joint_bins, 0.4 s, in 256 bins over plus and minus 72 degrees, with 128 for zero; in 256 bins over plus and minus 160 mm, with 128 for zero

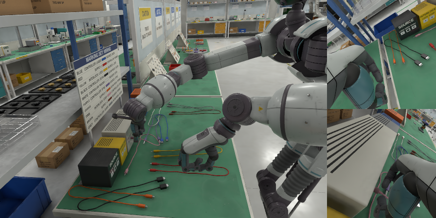R joints 94 -3 -97 52 60 -105 146, 804 73 44, 5 0 -100, 2 -100 0, 10, tips 24 36 133, 26 80 136, 9 54 92. L joints 109 102 -104 132 51 -54 53, 491 494 188, 1 1 -100, -99 -17 -1, 0, tips 24 -45 133, 27 -70 135, 9 -54 93. Torso joints 512. Base. Camera 488 1093 675, 15 -90 -40, -99 -14 -5

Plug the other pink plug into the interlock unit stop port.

129 130 129 134 129 124 130 23 128 128 128 128 128 128 128 128 128 128 128 128 128 128 128 128 0 128 128 129 128 125 129 128 128 129 128 128 128 128
